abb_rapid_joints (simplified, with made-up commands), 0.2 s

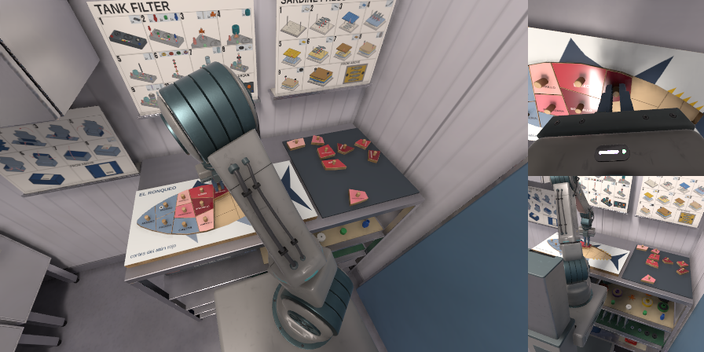R joints -40 29 -27 112 19 43 -9, 500 149 43, 0 0 -100, 20 -98 0, 12. Torso joints 532. Base. Head -17 49. Camera -2 128 641, 63 -19 -75, -29 -96 0
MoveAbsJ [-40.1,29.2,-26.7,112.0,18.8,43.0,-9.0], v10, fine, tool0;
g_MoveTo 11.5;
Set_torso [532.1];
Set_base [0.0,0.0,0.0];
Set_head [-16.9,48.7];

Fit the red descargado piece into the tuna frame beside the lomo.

MoveAbsJ [-39.8,29.5,-26.6,112.0,19.0,42.7,-9.2], v20, fine, tool0;
g_MoveTo 0.0;
Set_base [0.0,0.1,0.0];
